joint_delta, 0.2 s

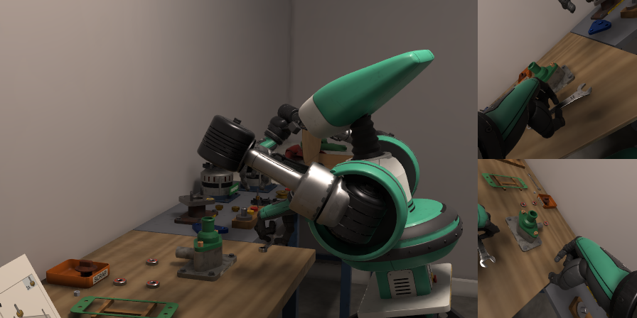R joints 142 90 -102 132 -80 73 -165, 421 -245 185, -1 2 -100, 86 51 0, 14, tips 15 26 124, 16 67 125, 7 43 74, -10 40 66, -21 39 60. L joints 129 6 -100 134 67 -92 126, 325 -76 76, 12 -1 -99, -99 6 -12, 3, tips 18 -33 107, 18 -57 109, 7 -45 63, -10 -42 56, -22 -42 51. Torso joints 163. Base. Camera -100 1495 575, 31 -94 -17, -95 -31 1

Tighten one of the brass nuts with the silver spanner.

Rt500499500i500500500r500500500l500500500 L522525563492557479454497t500495498i501507496m500500501r500500500l501501501 B500500500
